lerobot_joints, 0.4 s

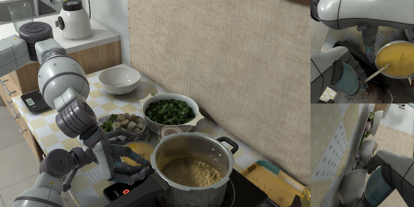R joints 86 -2 -75 101 -5 -49 -24, 674 424 62, 94 22 -28, -21 98 7, 113, tips 22 -10 153, 30 125 155, 6 123 155. L joints -40 110 70 127 55 -59 -80, 738 328 103, 91 27 -32, 16 48 86, 0, tips 22 -47 153, 29 -65 155, 6 -63 154. Torso joints 268. Camera 871 -304 768, -12 82 -56, 99 15 0
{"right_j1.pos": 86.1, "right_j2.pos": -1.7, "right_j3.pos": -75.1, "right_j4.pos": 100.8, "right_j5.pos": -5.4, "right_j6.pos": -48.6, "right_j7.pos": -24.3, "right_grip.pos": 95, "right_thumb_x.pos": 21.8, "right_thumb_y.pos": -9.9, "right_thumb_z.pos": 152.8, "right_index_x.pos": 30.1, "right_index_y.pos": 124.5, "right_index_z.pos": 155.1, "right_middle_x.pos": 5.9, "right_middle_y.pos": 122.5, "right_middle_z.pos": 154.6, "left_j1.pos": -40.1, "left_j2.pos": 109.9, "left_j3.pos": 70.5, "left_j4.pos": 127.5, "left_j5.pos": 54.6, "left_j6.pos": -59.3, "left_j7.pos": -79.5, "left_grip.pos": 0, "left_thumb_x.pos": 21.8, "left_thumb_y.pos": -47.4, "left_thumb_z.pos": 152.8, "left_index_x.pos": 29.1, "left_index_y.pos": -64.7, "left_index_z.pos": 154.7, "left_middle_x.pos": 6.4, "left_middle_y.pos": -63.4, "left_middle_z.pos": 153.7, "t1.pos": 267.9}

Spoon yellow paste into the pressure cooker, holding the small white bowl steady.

{"right_j1.pos": 85.9, "right_j2.pos": -1.7, "right_j3.pos": -75.2, "right_j4.pos": 100.7, "right_j5.pos": -5.6, "right_j6.pos": -48.6, "right_j7.pos": -24.2, "right_grip.pos": 82, "right_thumb_x.pos": 21.7, "right_thumb_y.pos": -4.4, "right_thumb_z.pos": 154.1, "right_index_x.pos": 30.1, "right_index_y.pos": 123.5, "right_index_z.pos": 154.9, "right_middle_x.pos": 5.8, "right_middle_y.pos": 122.0, "right_middle_z.pos": 154.6, "left_j1.pos": -38.8, "left_j2.pos": 114.1, "left_j3.pos": 70.3, "left_j4.pos": 132.7, "left_j5.pos": 46.0, "left_j6.pos": -72.4, "left_j7.pos": -81.3, "left_grip.pos": 0, "left_thumb_x.pos": 23.5, "left_thumb_y.pos": -67.2, "left_thumb_z.pos": 144.9, "left_index_x.pos": 28.7, "left_index_y.pos": -50.2, "left_index_z.pos": 148.5, "left_middle_x.pos": 6.5, "left_middle_y.pos": -59.7, "left_middle_z.pos": 151.6, "t1.pos": 270.1}
